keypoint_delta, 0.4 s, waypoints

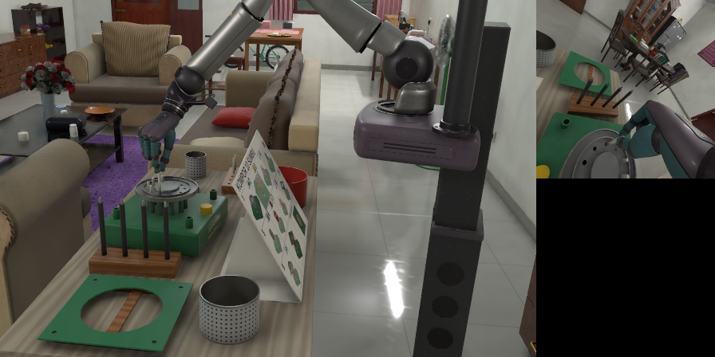R -258 465 1322, -5 100 -4, -60 -6 -80, 0, tips 16 38 125, 17 55 126, 6 44 65, -10 42 57, -22 42 52. Base. Camera 666, 1 35 94, 100 -3 0

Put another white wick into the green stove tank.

R500511499t502509497i501490497m500500500r500500501l500500500 B500500500
